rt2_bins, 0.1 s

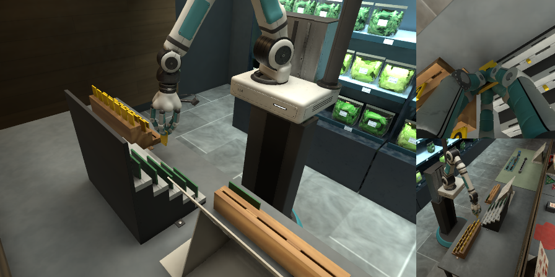R 463 -137 116, 12 0 -99, 99 0 12, 11, tips 0 -8 147, 11 -3 148, 9 14 147, -8 14 147, -11 -3 148. Base. Camera 925 573 627, -58 -61 -55, -74 68 3

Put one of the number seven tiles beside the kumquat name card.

0 136 144 126 128 129 127 255 128 128 128 128 129 129 128 128 128 128 128 128 128 128 128 128 128 128
